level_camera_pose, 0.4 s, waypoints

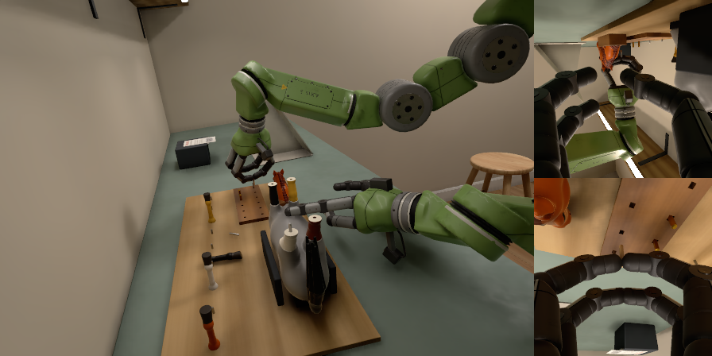R -82 303 755, -18 93 31, -87 0 -50, 0, tips 18 -8 129, 18 7 130, -18 6 129, -18 -5 129. L 85 279 526, -60 21 77, -80 -6 -60, 21, tips 18 4 145, 18 -33 147, -18 -33 146, -18 109 122. Base. Camera 359, -5 38 92, 99 12 0
R480576439482593531413500450000t500500500i500500500m500500500r500500500 L521570382440521577420494440021t500500500i500500500m500500500r500500500 B500500500

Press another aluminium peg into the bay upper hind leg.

R479574439482593531413500450000t500508495i500487492m500488493r500512492 L522573382442522579420502440022r500498502
